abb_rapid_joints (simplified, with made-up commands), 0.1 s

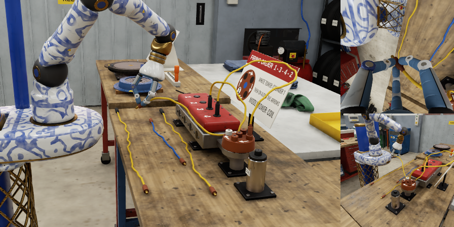R joints 56 40 75 116 -38 82 55, 366 -29 1027, -34 -15 -93, 91 -30 -29, 11, tips 0 -13 144, 13 4 144, -13 4 144. Torso joints 582. Base. Camera 150 -1378 1437, 22 92 -31, 97 -22 2
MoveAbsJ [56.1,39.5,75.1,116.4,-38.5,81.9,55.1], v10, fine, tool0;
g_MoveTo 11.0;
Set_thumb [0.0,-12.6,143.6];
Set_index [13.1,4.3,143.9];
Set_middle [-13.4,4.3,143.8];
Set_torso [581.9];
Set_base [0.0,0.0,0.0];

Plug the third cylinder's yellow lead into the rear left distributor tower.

MoveAbsJ [64.6,36.3,79.7,116.4,-43.4,80.9,45.9], v400, fine, tool0;
g_MoveTo 0.0;
Set_thumb [0.0,-11.4,143.3];
Set_index [-1.9,1.3,135.8];
Set_middle [0.6,1.2,136.7];
Set_base [0.1,0.0,0.0];
